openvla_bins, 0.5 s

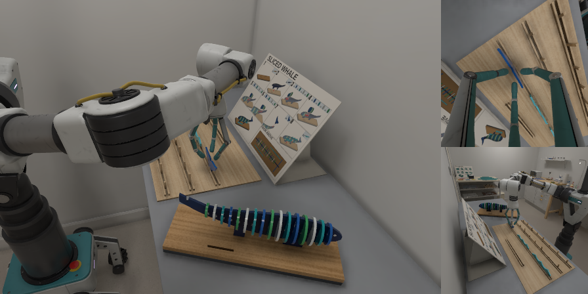R -32 20 857, -6 81 59, -75 -42 51, 32, tips 0 -23 200, 20 11 200, -19 11 200. Base. Camera 1429, 5 -81 -59

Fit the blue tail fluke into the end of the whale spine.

128 130 130 128 128 128 18 128 135 128 122 124 128 134 125 128 128 128 128
